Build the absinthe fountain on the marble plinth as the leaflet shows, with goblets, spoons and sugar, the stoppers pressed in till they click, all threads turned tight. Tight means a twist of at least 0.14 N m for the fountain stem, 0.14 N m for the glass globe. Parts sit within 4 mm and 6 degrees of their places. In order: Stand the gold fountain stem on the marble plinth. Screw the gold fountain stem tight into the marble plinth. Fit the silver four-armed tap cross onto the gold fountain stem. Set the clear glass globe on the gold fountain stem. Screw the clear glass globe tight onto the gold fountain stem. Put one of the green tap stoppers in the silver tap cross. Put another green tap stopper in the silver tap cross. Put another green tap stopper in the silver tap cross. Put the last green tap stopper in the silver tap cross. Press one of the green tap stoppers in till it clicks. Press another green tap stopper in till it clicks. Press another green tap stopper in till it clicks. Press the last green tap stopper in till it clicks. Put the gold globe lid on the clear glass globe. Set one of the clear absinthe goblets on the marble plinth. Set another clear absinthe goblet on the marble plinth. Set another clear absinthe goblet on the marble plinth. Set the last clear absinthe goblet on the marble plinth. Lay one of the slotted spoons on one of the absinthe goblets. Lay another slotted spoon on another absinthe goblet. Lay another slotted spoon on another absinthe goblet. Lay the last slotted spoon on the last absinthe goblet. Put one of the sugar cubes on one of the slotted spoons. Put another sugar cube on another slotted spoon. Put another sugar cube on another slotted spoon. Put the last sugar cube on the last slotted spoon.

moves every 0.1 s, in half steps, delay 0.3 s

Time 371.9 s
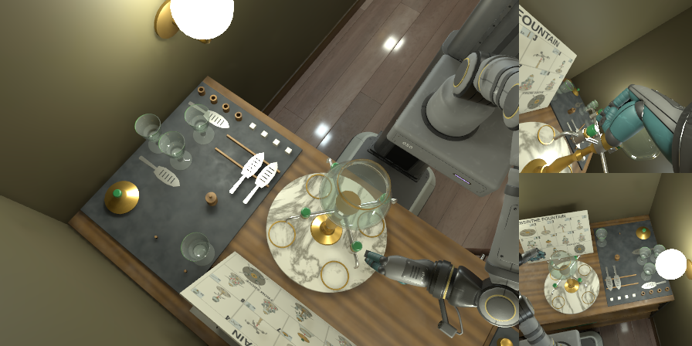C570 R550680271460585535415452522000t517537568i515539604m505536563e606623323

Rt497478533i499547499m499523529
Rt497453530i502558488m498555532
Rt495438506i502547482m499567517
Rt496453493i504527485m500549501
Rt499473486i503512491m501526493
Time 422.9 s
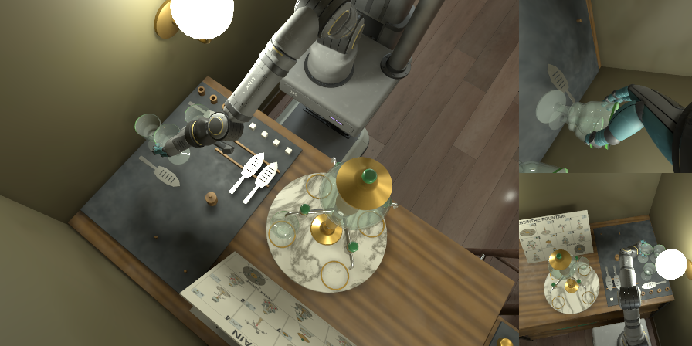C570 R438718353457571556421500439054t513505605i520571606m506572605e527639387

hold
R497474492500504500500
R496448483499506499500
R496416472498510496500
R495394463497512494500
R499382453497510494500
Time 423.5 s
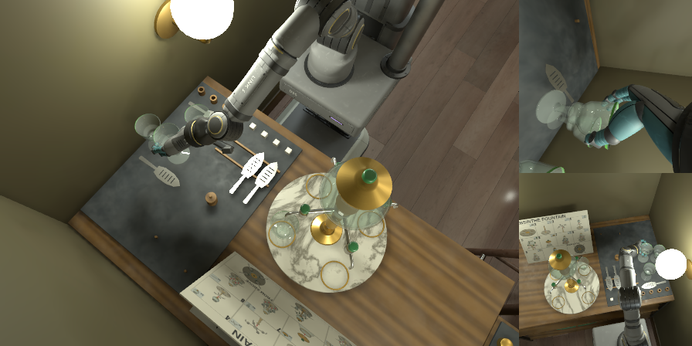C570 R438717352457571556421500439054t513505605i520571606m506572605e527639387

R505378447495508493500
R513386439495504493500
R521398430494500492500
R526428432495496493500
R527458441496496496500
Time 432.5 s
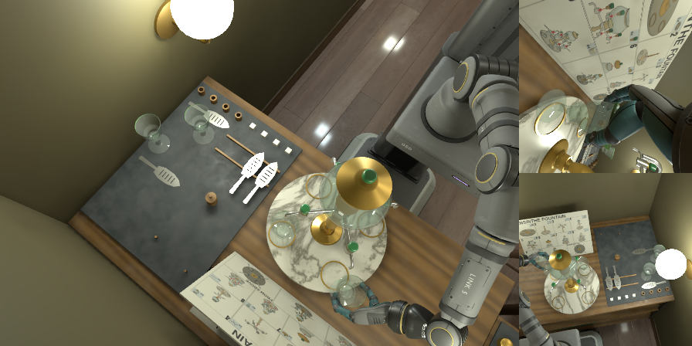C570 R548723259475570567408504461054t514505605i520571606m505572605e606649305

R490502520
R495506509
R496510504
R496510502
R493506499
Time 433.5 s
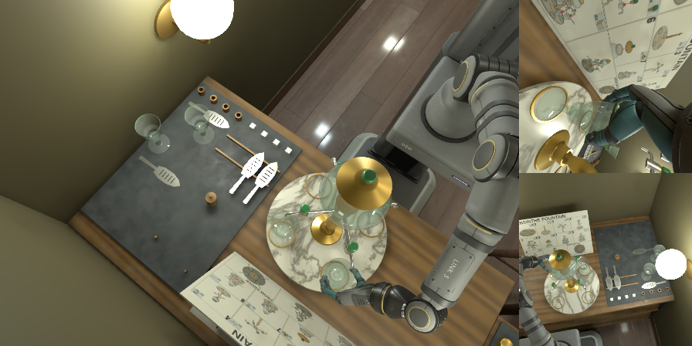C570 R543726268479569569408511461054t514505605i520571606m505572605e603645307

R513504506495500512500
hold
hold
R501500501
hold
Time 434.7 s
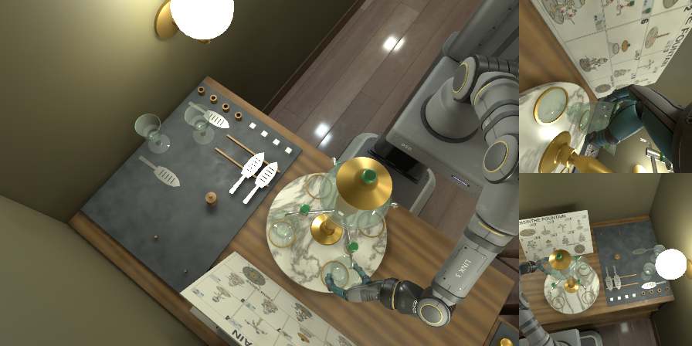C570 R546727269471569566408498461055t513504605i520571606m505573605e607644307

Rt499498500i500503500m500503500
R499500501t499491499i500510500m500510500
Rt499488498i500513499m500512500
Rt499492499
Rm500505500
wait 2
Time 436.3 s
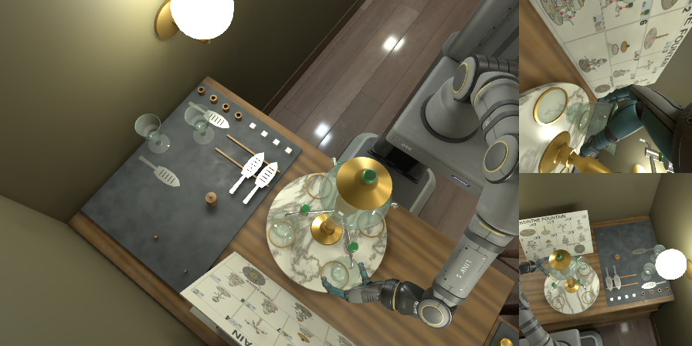C570 R547726268471569566408498461080t512491604i520587605m506588605e607644307

R468392485478528491500
R444390514473534491500
R433392529470538492500
R431396537469540493500
R431400543469542496500
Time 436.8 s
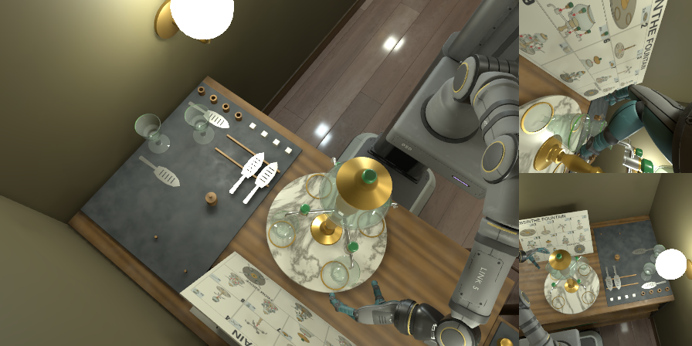C570 R548711258478574563405498469080t512490603i520588605m506589605e606644307

R432406551470542497500
R431412556470542500500
R431418561470542500500
R431422564470544503500
R431428570472544504500
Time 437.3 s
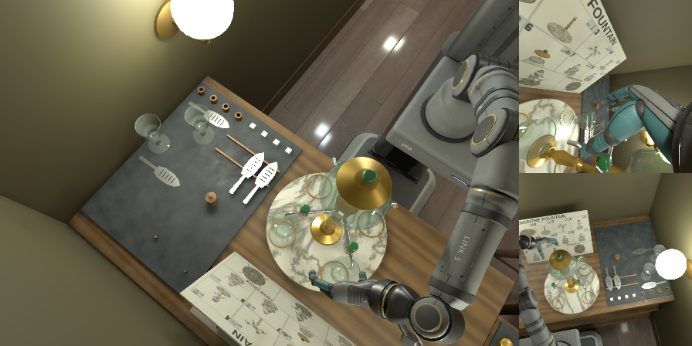C570 R535689266498588548400498499080t512490603i520588605m506589605e598636314

R433434574472542507500
R433444580472542507500
R433450583472542510500
R433456585472542510500
R434464588472542513500
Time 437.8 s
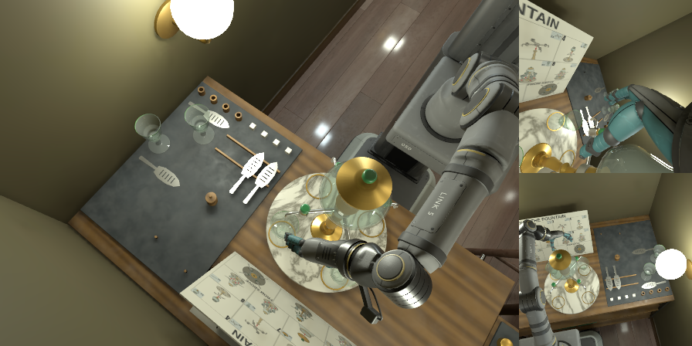C570 R521674278507596528404499529080t512490603i520588605m506589605e593630321

R434472594474542514500
R433480598474542517500
R434490599475542518500
R434498605476540521500
R434506608477540522500
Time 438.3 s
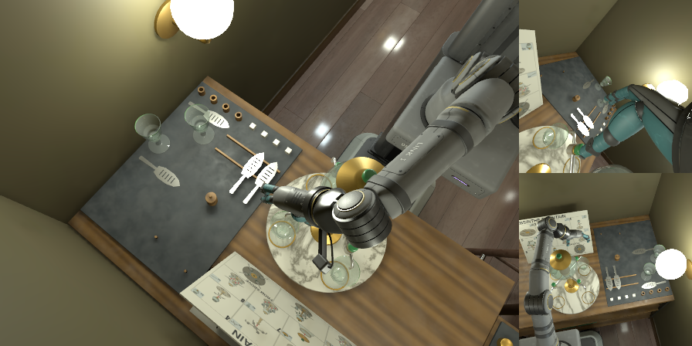C570 R509667293505599509415500553080t512490603i520588605m506589605e589624330

R435516611477540522500
R435528614477540525500
R433538615479540527500
R435548616482538529500
R435558619483536528500e478502521
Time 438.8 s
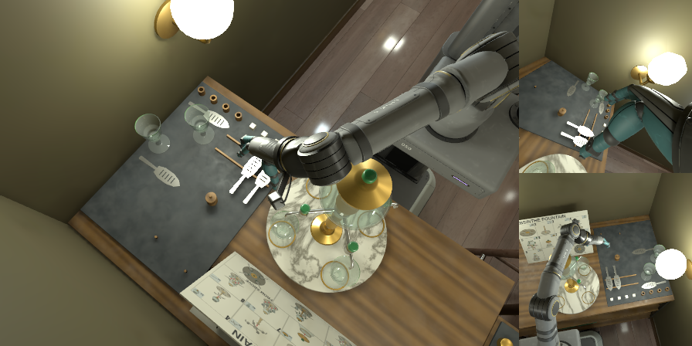C570 R495668316489599491436500577080t512490603i520588605m506589605e588620338

R438566616486534528500e472508516
R442574615487532526500
R444582609490530526500
R446588607491528524500
R448594604493526523500
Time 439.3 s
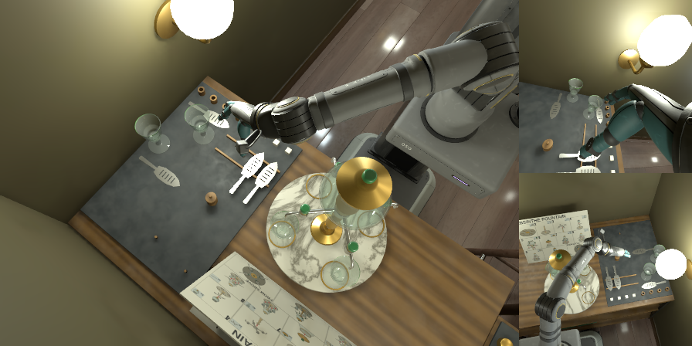C570 R481678339467593484458501591080t512490603i520588605m506589605e585619342

R450598600495526520500
R454600596497524519500
R458598588497522516500
R465586574499516513500
R473568557500512508500
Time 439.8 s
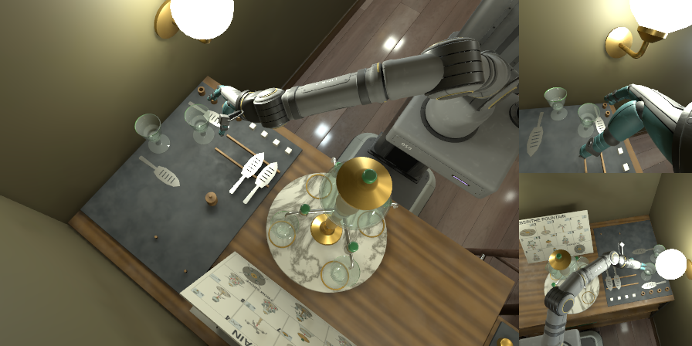C570 R470696361450586487476501597080t512490603i520588605m506589605e576627342

R483544533
R491522519500504503500
hold
hold
hold
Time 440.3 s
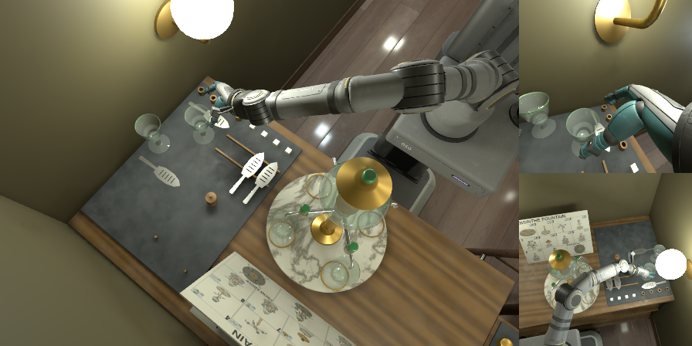C570 R464711374444582492486500599080t512490603i520588605m506589605e566639342

hold
R501500499
hold
hold
R500500500
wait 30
R497502500
R486516504
R472534507
R465544506
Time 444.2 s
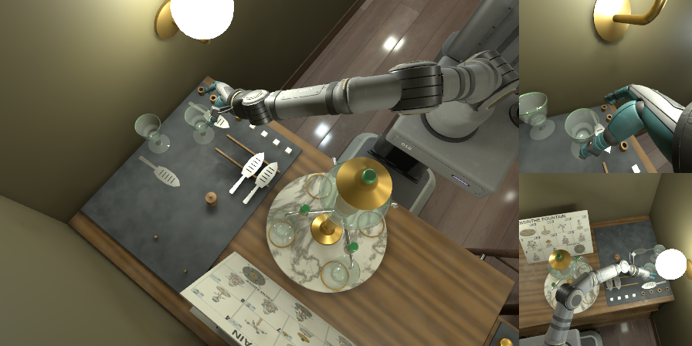C570 R464712374443582492486500599080t512490603i520588605m506589605e566640342

R466550504
R472550501
R474550498
R476548497
R479544497
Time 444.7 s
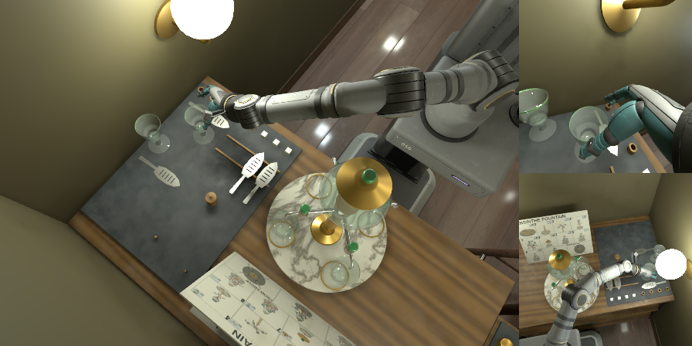C570 R459718375443582492486500599080t512490603i520588605m506589605e561647344

R486530498
hold
hold
Rt500508502i500497501m500497500
Rt500514502i500492501m500492500
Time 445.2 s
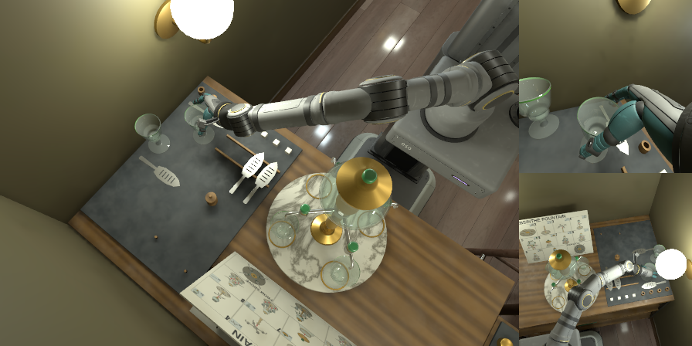C570 R454727375443582492486500599080t512490603i520588605m506589605e558657346

Rt500516501i500489500m500488500
Rt500504500i500499500m500488500
Rt500496500i500506498m500488500
Rm500488500
R500500500m500488500
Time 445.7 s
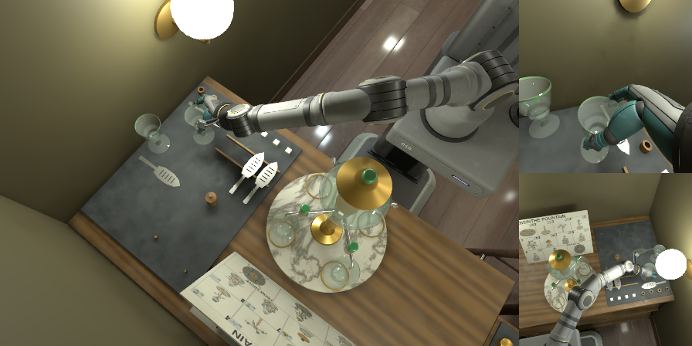C570 R454728375443582492486500599066t512501605i520580607m506580605e557658346

Rt501508501i500496501m500500499
Rt501521501i499491502m500499499
Rt501530500i499486503m499494498
Ri499488502m499488498
Rt500521498i499488501m499484497
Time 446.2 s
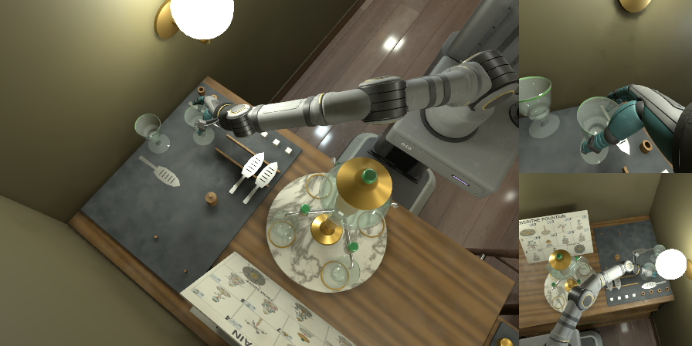C570 R454728375443582492486500599068t513497605i520585605m506571605e557658346

Rm500485497
Ri500491500
Rt501522498i500494500
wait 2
R500486500
R500472500
R500458500
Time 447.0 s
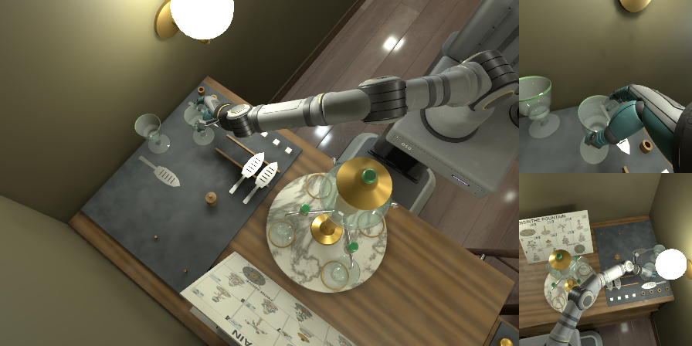C570 R454728375443582492486500599056t513505605i519576606m505571605e557658346

R501450499
R501446499
R501452499
R501466499t499522498i500496501
R500480500
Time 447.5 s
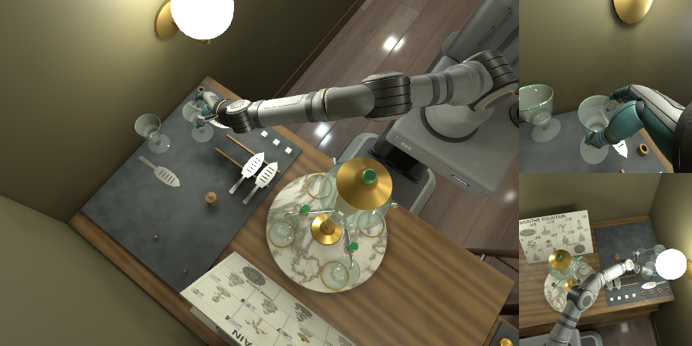C570 R454722375443582492486500599056t513505605i519576606m505571605e558655346

hold
hold
hold
hold
R507498495500492500500
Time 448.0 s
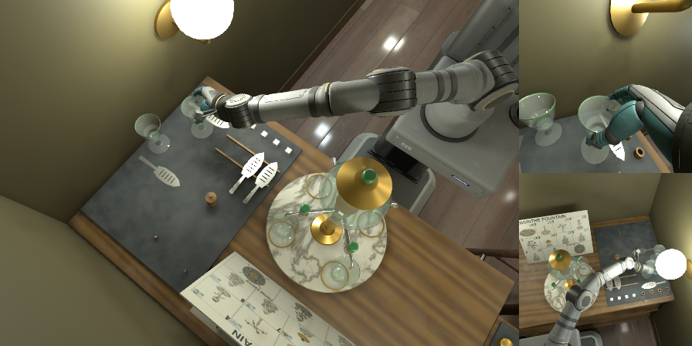C570 R454717375443582492486500599056t511505605i520577607m505571605e559651347

R514500491500480500500
R523500486500468500500
R530500482500460500500
R536500478501454501500t502521498i500494500
R538500475501450501500
R543498474501450501500
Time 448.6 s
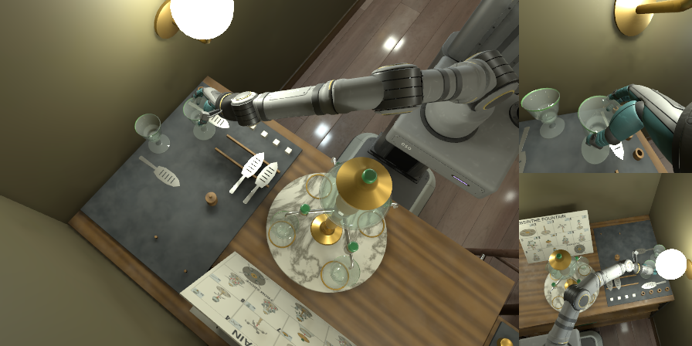C570 R456717373444582486475500597056t511505605i520577607m505571605e561648346

R544498472500450500500
R548498468500450500500
R552498466500450500500e522460515
R556496465500450500500e523462513
R560496463500450500500e523464513
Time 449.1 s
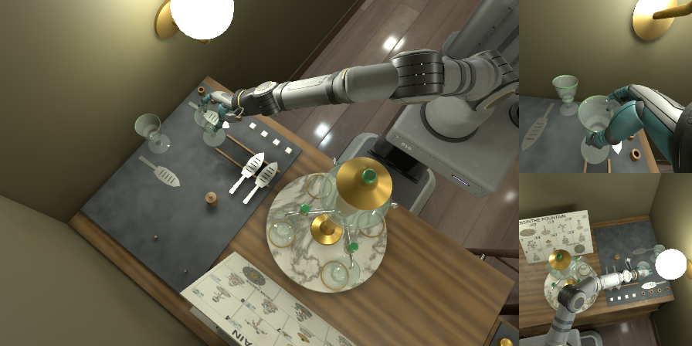C570 R464717368451582469444499583056t512505605i520575606m505571605e566638346

R565494461499448501500
R569494460499448501500
R574492457499450501500
R579492455499450501500
R584492458500450500500
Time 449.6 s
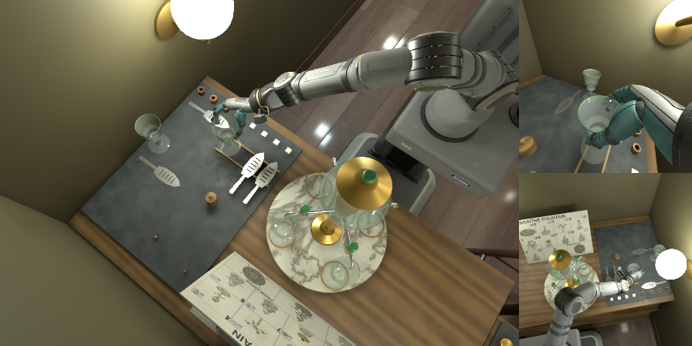C570 R476716360464581454419498559056t512505605i520575606m505571605e570630348

R589492459500448500500
R594492461500448500500
R599494465499448501500e526474513
R603498472500450500500
R605502479499450499500
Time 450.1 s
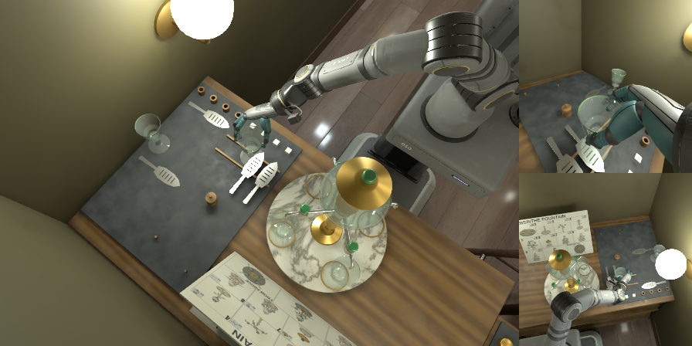C570 R491715352480581445405497531056t512505605i520575606m505571605e576623351

R606506491499450499500
R605512503499450499500
R603520518499450499500
R599524528501452499500
R584526533501458499500
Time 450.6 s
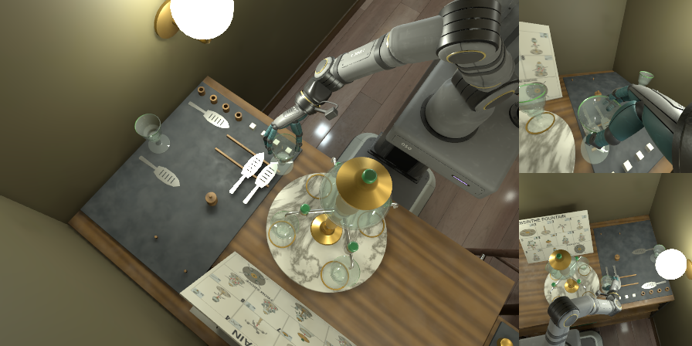C570 R512715346500581441400497496056t512505605i520575606m505571605e581618354

R564522531501468499500
R539516522500480500500
R520510513
hold
hold
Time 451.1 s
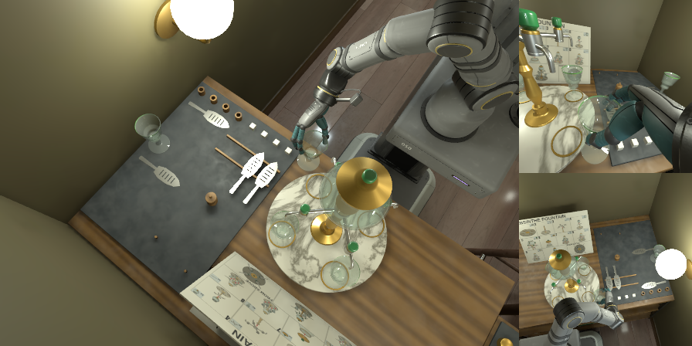C570 R532720351519581444407497464056t512505605i520575606m505571605e578619358

R500500500501498499500
hold
hold
hold
hold
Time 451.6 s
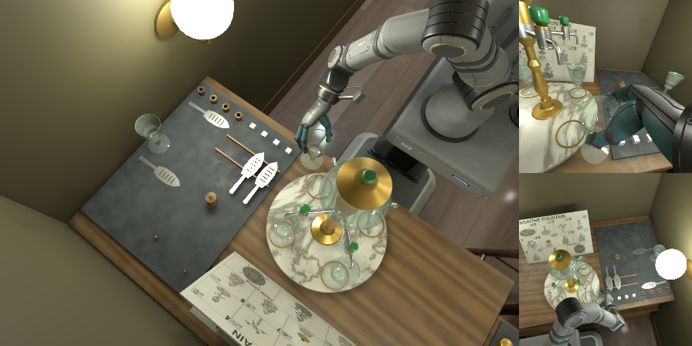C570 R534721352521581445408497461056t512505605i520575606m505571605e577620359

R500498497
R501498493
R501500482500500497500
R503502467503500494500
R506506452504500490500
R508508440505500488500
R508508432505500488500t502522499i499496501m500486498
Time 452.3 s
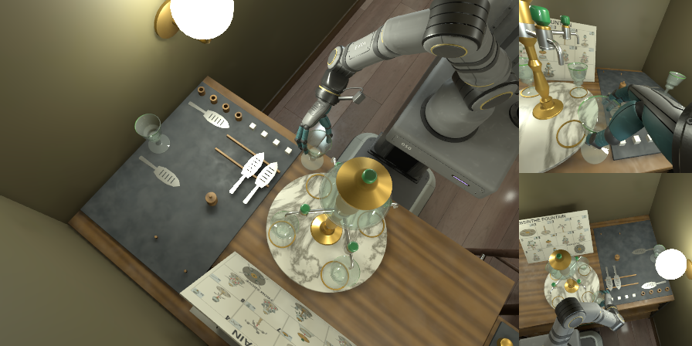C570 R534721351521581445408497461056t512505605i520575606m505571605e577620358

R507508430505500488500
R507508436505500488500
R507506447504500490500
R505504462
R502502477501502496500
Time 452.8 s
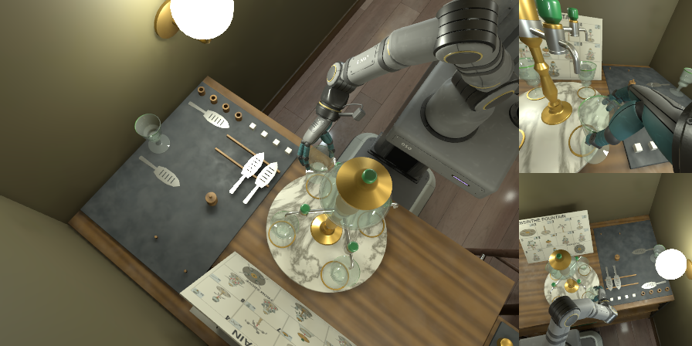C570 R536723339527581447408505461056t512505605i520577606m506572605e580619354

R499506489
R500510494
R496510496
R494508497499500501500
R497504500497500506500
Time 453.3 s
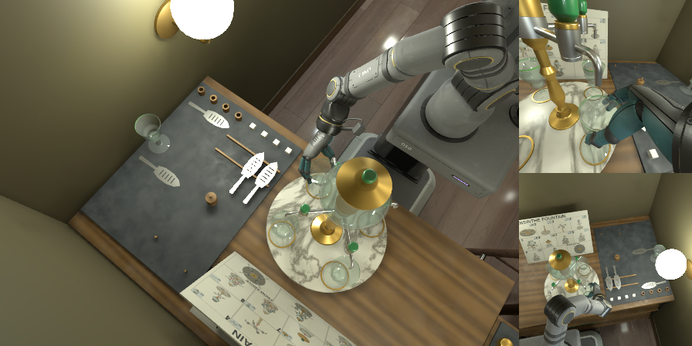C570 R537724332531580449408511462056t513505605i519577606m506572606e582618351

R504502501496500510500
R512504505495498514500
R516504506494500516500
R515504508494500516500
R513506506495500512500t500521498
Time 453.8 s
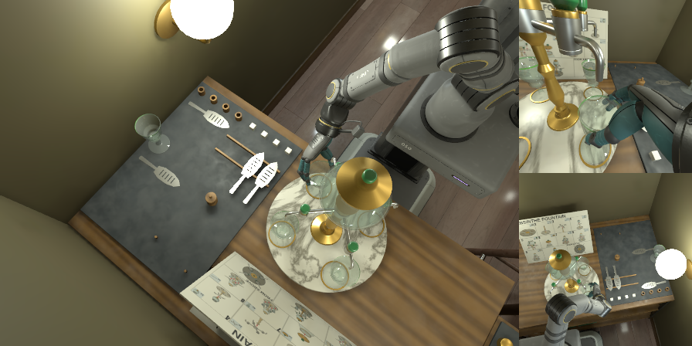C570 R536726332529580448408508462056t513505605i519577606m506572606e580619351

R509506502496500507500
hold
hold
hold
hold
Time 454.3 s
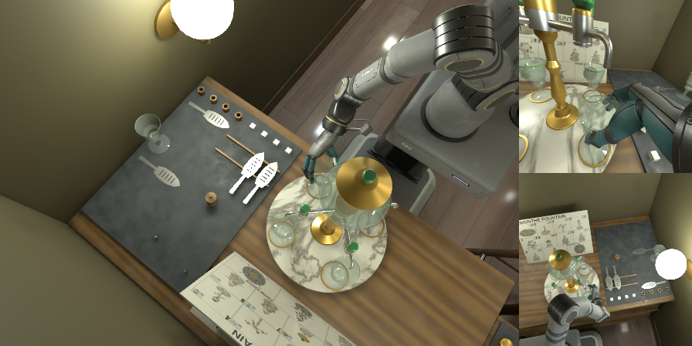C570 R539726333521581445408498461056t513505605i519577606m506571606e579620352

Rt499510500i500497500m500493499
Rt500499500i500499500m500499500
Ri500501500m500501500
Rt500499500i500502500m500501500
Rt500499500i500503500m500502500
Rt500498500m500503500
Rt500490500i500505500m500513500
Rt500489499i500508498m500514500
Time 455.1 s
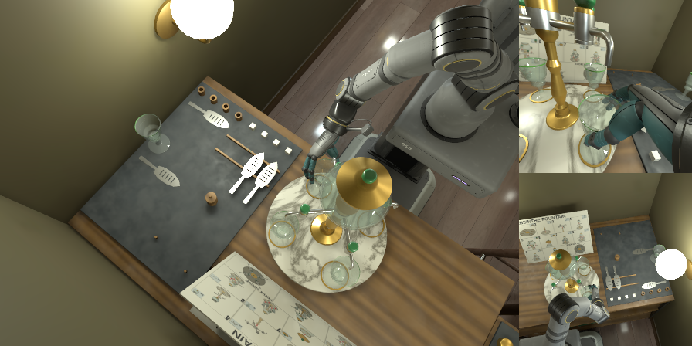C570 R539727333521580444408497461060t513503605i520579606m506573606e578620352

Ri500508497
Ri500506497
Ri500502500
Ri500499501m499500500
hold
Ri500497501
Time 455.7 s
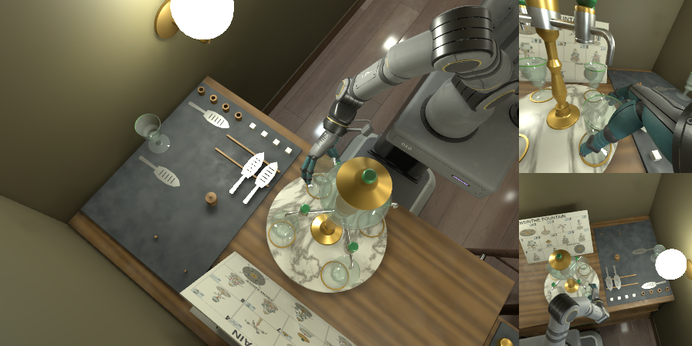C570 R539727333521580444408497461080t513492604i520590603m506588606e578621352

hold
R500500500i500498501
hold
hold
hold
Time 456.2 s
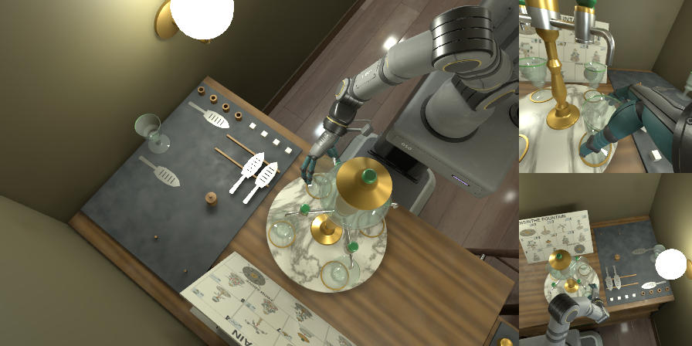C570 R539727333521580444408497461080t513491604i520588604m505588606e578620352

hold
R494486513
R489470527
R481452545
R477442555
